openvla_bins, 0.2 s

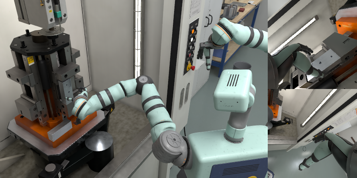R 293 -113 1119, 0 83 56, -16 -55 82, 81, tips 13 -10 103, 18 89 104, 3 90 105. L -296 24 1309, -78 -18 60, -61 45 -65, 72, tips 13 3 104, 18 -81 105, 4 -82 105. Camera 1009, 0 -83 -56

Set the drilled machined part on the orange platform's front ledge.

128 128 128 128 128 128 255 128 128 128 128 128 128 128 128 128 126 128 130 128 127 132 228 128 128 128 128 128 128 128 128 128
